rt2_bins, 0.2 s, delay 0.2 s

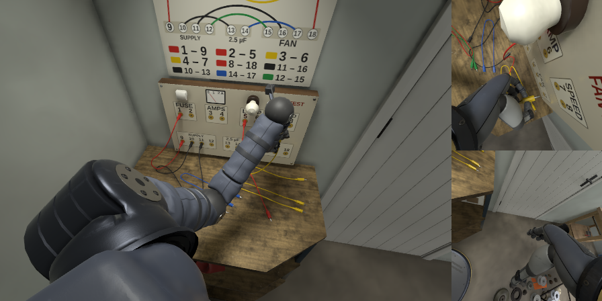R 361 -193 160, -14 -6 -99, 98 10 -14, 96, tips 15 -12 123, 21 106 124, 4 106 125, -13 107 122, -28 104 102. L 597 332 236, 74 -21 -64, 44 -57 69, 2, tips 18 -35 106, 19 -57 108, 6 -45 63, -10 -43 56, -22 -42 51. Base. Head 49 46. Camera 103 61 729, 46 53 -72, 76 -65 0

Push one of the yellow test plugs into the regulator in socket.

0 128 128 128 128 128 128 0 128 128 128 128 128 128 128 128 128 128 128 128 128 128 128 134 133 127 128 128 128 255 128 128 128 128 128 128 128 128 128 128 128 128 127 129 129 128 128 128 128 128
